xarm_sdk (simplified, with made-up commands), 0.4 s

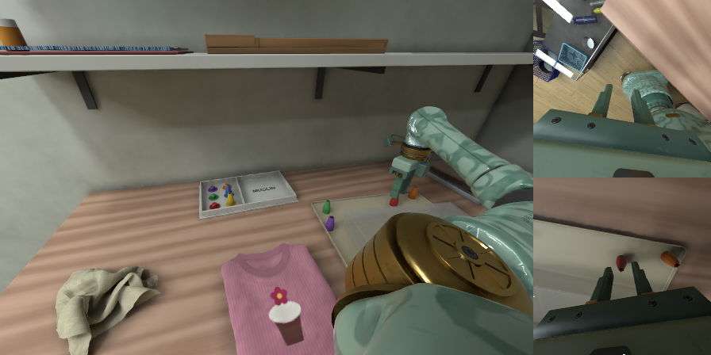R 93 -738 55, 0 1 -100, -45 -89 -1, 33. L 402 199 134, 0 0 -100, -34 -94 0, 34. Base. Head -60 31. Camera 180 -78 425, 43 -74 -52, -87 -50 0
right.set_servo_cartesian([92.5, -737.7, 54.7, -179.7, 0.3, -27.0])
right.set_gripper_position(255)
left.set_servo_cartesian([402.1, 199.0, 134.0, 179.9, -0.2, -20.1])
left.set_gripper_position(263)
base.move(0.0, 0.0, 0.0)
head.move(-60.1, 31.1)

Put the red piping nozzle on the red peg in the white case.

right.set_servo_cartesian([93.2, -737.2, 22.5, -179.7, 0.2, -27.0])
left.set_servo_cartesian([402.1, 199.2, 133.9, 179.9, -0.2, -20.1])
